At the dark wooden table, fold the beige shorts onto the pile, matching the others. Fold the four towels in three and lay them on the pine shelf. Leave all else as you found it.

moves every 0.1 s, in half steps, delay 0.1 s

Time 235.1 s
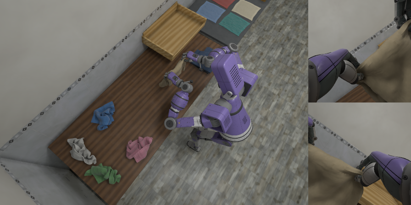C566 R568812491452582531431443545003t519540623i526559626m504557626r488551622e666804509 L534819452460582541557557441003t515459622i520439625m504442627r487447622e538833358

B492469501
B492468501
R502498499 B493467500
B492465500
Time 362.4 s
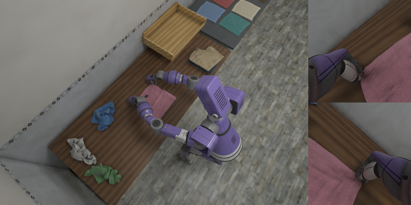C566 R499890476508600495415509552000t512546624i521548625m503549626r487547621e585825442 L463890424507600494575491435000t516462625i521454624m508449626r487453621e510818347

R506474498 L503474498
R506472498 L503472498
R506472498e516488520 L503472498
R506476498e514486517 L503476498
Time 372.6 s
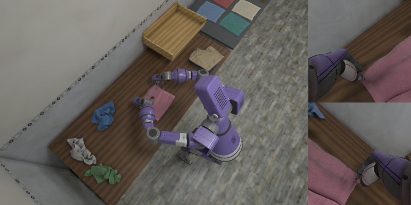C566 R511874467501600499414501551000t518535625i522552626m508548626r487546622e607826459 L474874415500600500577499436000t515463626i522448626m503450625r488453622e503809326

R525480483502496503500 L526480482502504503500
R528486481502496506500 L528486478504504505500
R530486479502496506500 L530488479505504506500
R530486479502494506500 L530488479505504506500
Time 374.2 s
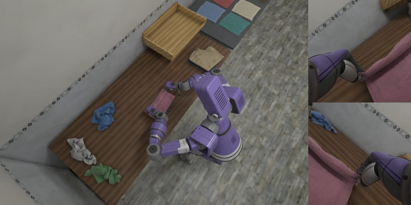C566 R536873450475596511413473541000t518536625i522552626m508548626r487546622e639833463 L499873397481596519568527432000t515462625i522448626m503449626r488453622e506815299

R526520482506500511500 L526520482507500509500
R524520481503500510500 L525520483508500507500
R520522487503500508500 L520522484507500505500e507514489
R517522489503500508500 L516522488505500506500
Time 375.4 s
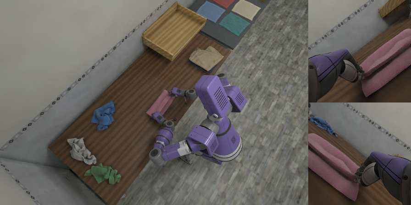C566 R545883443462591518418458538000t518536625i522552626m508549626r487546622e651840458 L508883390470591530564542436000t515462625i522448626m503449626r488453622e510825294

hold
R496502501494502489500 L497500502493500491500
R492502503489502476500 L494502505482498481500
R491502505486502473500 L492502506478496479500
R492502503486504473500 L493502508478498479500e484474528
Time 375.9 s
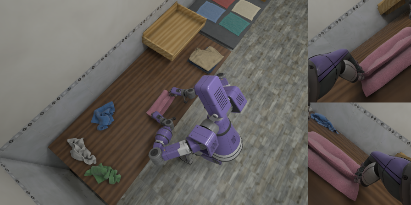C566 R544884444473595513414470541000t518536625i522552626m508549626r487546622e646838460 L508884391478595521568531434000t515462625i522448626m503449626r488453622e508822297

R494502505486504473500 L493502508480498478500
R494502505487502474500 L494502505480498478500
R495502504492500483500 L495500504487498487500
R498502501498500494500
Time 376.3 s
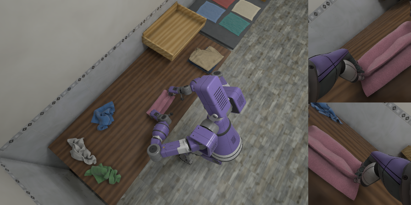C566 R544885444491600504411490545000t518535625i522552626m508548626r487546622e639836462 L507885391493600507573510432000t515463625i522448626m503449625r488453622e506817302

R500500500
hold
Rt501533485i497481491r500501500 L500500500499500498500t504465483i497521490m502509495r500499500
Rt500519492i499494497m496500497r499509501 Lt502479491i499508497m501499499r499491501
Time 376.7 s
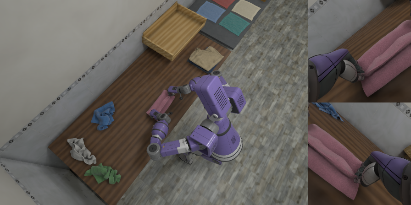C566 R544885444492600504411491545000t518535625i522552626m508548626r487546622e639836462 L507884391493600506573509432000t515463625i522448626m503449625r488453622e506817302

R500500500499500498500t498493499i500515501m496517500r499527503 L500500500499500498500t500507499i500485501m500482501r498474502
Rt497475500i500528500m498534500r500536500 L500502500499500498500t500527500i500471500m500470501r499464501
R498500501499500498500t497470500i499531499m499529500r500525499 L500500500499500498500t500533500i499469499m500469500r500475499
R498500501498500497500i499520499m500517499r502510498 L500500500499500498500t500525499i499480498r502488498
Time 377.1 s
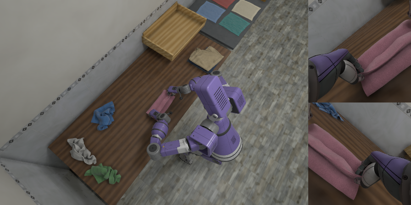C566 R544885444493600503411492545034t515523625i522571627m504572627r486576623e638836462 L507885391495600505573507432033t515476625i522429627m504427627r486424624e506817302

Rt500491499i499509499m500508499r501506499 L500500500499500498500t500510499i499491499m500492499r501494498
R500500500500500497500 L500500500498500497500t500501499m500499499
R500500500500500497500m500503500
R500500500499500498500 L498500501499500498500t500499500
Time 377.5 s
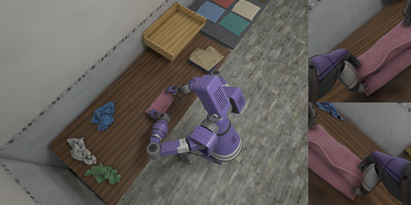C566 R544885444495600503411495545062t515508624i521585625m504584625r487585622e637835462 L507885391496600504573505432062t515492624i521415626m504415625r487415621e506817303

R500500500499500498500 L498500501499500498500
R500500500499500498500 L501500502499500498500
R500500500498500497500 L500500500497500500500
R498500501 L498500501496500498500
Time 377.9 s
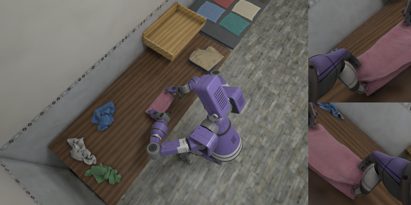C566 R544885444496600502411496545062t515508624i521585625m504585625r487585622e637835462 L507885391497600503573504432062t515492624i521414626m504415625r487414621e505816303

R498500501500500497500
R500500500500500497500 L500500500499500498500
R500500500499500498500 L500500500499500498500
R499500498499500498500 L500500500499500498500
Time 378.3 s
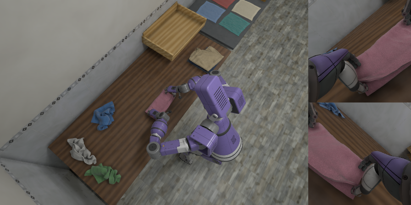C566 R544885444499600501411499545062t515508624i521585625m504585625r487585622e636835462 L507885391499600501573501432062t515492624i521414626m504415625r487414621e505816304

R499500498498500497500 L500500500499500498500
L500500500499500498500
hold
hold
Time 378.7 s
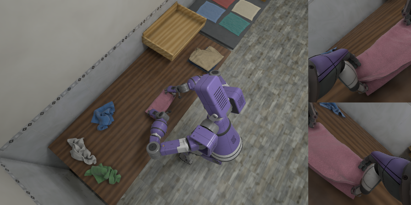C566 R543885444500600500411500545062t515508624i521585625m504585625r487585622e636835462 L507885391500600500573500432062t515492624i521414626m504415625r487414621e505816304

hold
R506496495e504492505 L506496495
R513492490 L513492490
R516490488 L516490488
R517490489 L516490488
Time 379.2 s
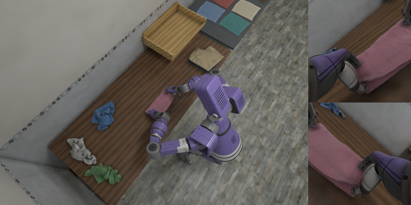C566 R545884443500600500411500545062t515508624i521585625m504585625r487585622e636834463 L508884390500600500573500432062t515491624i521414626m504415625r487414621e505816303

R517490489 L516492488
R515490490 L514490486
R516480500500496500500 L505480483500504500500
R517468509500492500500 L495468481500510500500e502470470
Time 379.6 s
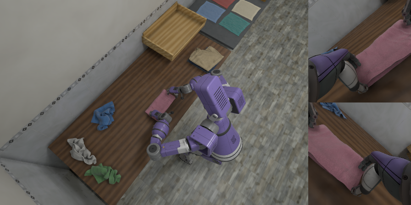C566 R549881440500600500411500545062t515508624i521585625m504585625r487585622e640832464 L512881387500600500573500432062t515491624i521414626m504415625r487414621e506814299

R517462515500490500500 L493462478500512500500
R518462516500488500500 L491462476499510498500
R518464516500488500500 L490464477499510498500
R517464515500490500500 L490464480500510500500
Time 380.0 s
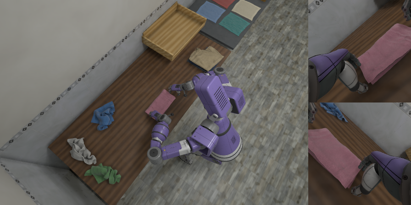C566 R552874443500600500408500539062t515508624i521585625m504585625r487585622e644827466 L510874383500600500568500427062t515491624i521414626m504415625r487414621e507809293

R509478508 L496478488
hold
hold
hold
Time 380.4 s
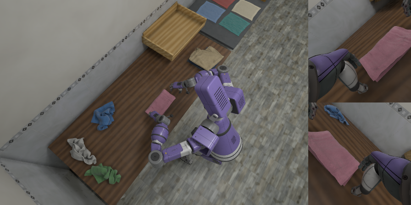C566 R554869445500600500406500534062t515508624i521585625m504585625r487585622e647824467 L509869380500600500565500424062t515491624i521414626m504415625r487414621e508806288

B496501500
B484502501
B469503501
B456504502
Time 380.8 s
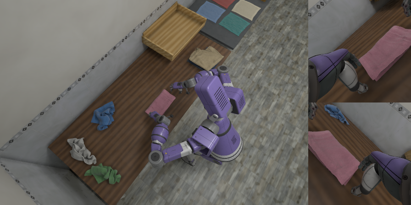C566 R555870444500600500406500534062t515508624i521585625m504585625r487585622e649824465 L510870379500600500565499424062t515491624i521414626m504415625r487414621e510806286

B448505502
B447505502
B454505502
B464504502
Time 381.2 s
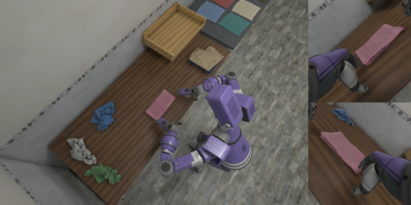C566 R573869426500600500406500534062t515508624i521585625m504585625r487585622e668824446 L529869360500600500565500424062t515491624i521414626m504415625r487414621e530806267

L497502502 B479502501
hold
hold
hold
